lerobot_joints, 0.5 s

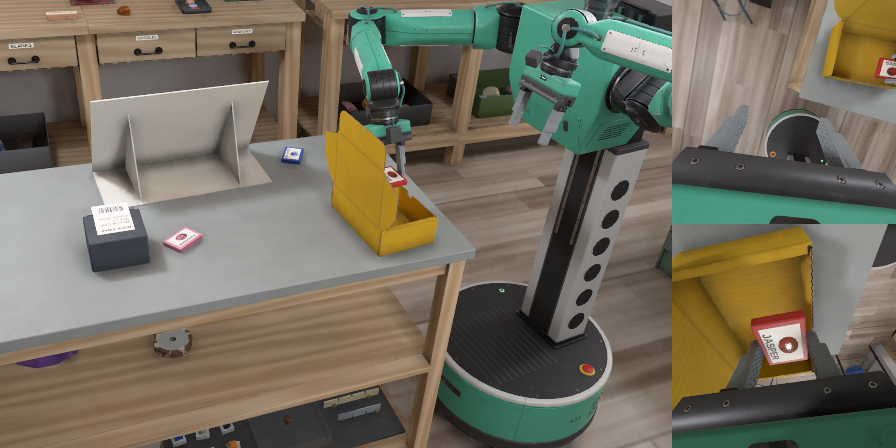R joints 85 32 -89 101 -86 70 -23, 572 -34 976, -1 36 -93, -100 -1 1, 51. L joints 140 58 -111 129 109 -86 66, 445 249 1203, 26 0 -97, 0 -100 0, 80. Torso joints 651. Base. Camera 1440 1205 1823, -42 -72 -56, -88 47 7
{"right_j1.pos": 84.6, "right_j2.pos": 32.3, "right_j3.pos": -88.9, "right_j4.pos": 101.0, "right_j5.pos": -86.2, "right_j6.pos": 69.6, "right_j7.pos": -23.3, "right_grip.pos": 46, "left_j1.pos": 139.6, "left_j2.pos": 58.0, "left_j3.pos": -110.8, "left_j4.pos": 128.6, "left_j5.pos": 109.2, "left_j6.pos": -86.3, "left_j7.pos": 66.5, "left_grip.pos": 73, "t1.pos": 651.4, "forward.pos": 0.0, "left.pos": 0.0, "turn_left.pos": 0.0}

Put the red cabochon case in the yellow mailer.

{"right_j1.pos": 84.1, "right_j2.pos": 26.6, "right_j3.pos": -88.9, "right_j4.pos": 94.6, "right_j5.pos": -86.9, "right_j6.pos": 69.1, "right_j7.pos": -23.9, "right_grip.pos": 37, "left_j1.pos": 139.6, "left_j2.pos": 58.0, "left_j3.pos": -110.8, "left_j4.pos": 128.7, "left_j5.pos": 109.2, "left_j6.pos": -86.3, "left_j7.pos": 66.5, "left_grip.pos": 73, "t1.pos": 651.4, "forward.pos": 0.0, "left.pos": 0.1, "turn_left.pos": 0.0}
